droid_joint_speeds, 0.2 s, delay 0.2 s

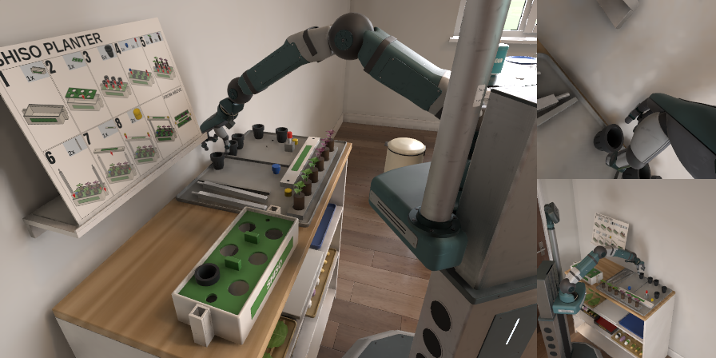R joints -44 53 70 19 -17, 580 506 939, 14 -10 -98, 55 84 0, 40, tips 15 9 125, 15 84 126, 6 43 74. Torso joints 649. Base. Camera -497 587 1438, 84 -20 -51, -25 -97 -4

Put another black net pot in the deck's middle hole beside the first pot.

[0.00, 0.07, 0.01, -0.08, 0.00, 0.64, 0.000, 0.020, 0.000, 0.000, -0.021, 0.000, 0.000, 0.000, 0.000, 0.000, 0.000, 0.000, 0.00]
